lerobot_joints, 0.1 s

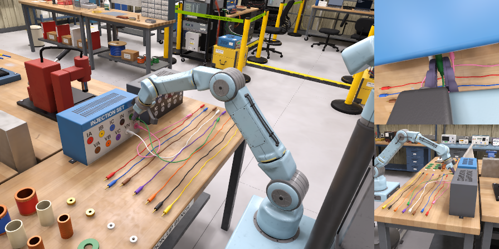R joints 7 38 5 76 -13 42 -12, 744 -40 995, 50 -1 -87, -2 -100 0, 11. Torso joints 446. Camera 37 811 1596, 40 -77 -50, -87 -49 6
{"j1.pos": 6.6, "j2.pos": 37.5, "j3.pos": 4.7, "j4.pos": 76.3, "j5.pos": -13.4, "j6.pos": 42.3, "j7.pos": -11.8, "grip.pos": 16, "t1.pos": 446.4}

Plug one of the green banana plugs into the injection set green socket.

{"j1.pos": 6.4, "j2.pos": 38.6, "j3.pos": 4.6, "j4.pos": 74.2, "j5.pos": -13.7, "j6.pos": 43.3, "j7.pos": -12.1, "grip.pos": 0, "t1.pos": 446.4}
